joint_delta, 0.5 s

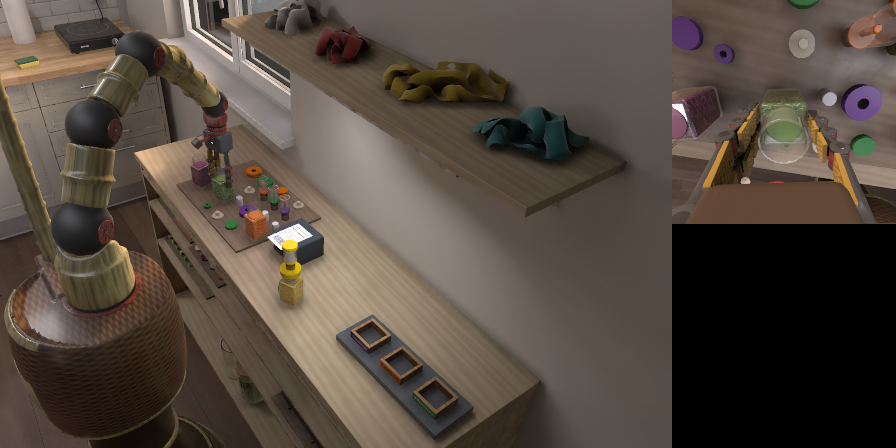R joints -36 30 27 78 0 45 25, 558 385 93, 0 0 -100, 18 -98 0, 55. Torso joints 272. Base. Camera -130 -1107 1112, 50 63 -60, 79 -61 2

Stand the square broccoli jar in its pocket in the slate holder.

R512443479521499557493485 B500500500
